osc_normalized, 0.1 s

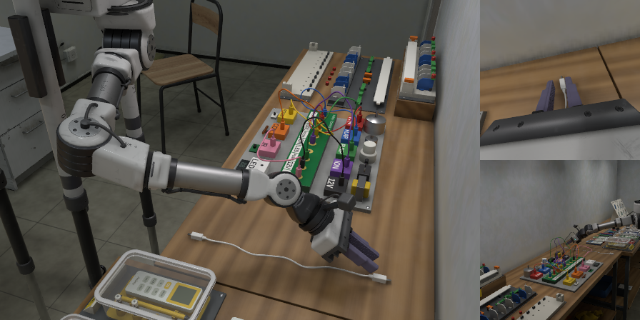R 854 -253 45, 82 0 -58, 0 -100 -1, 22. Base. Camera 799 -908 677, -25 80 -55, 95 30 0

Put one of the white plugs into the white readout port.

[0.020, -0.002, -0.059, -0.007, -0.002, -0.006, 0.60, 0.000, 0.000, 0.000]
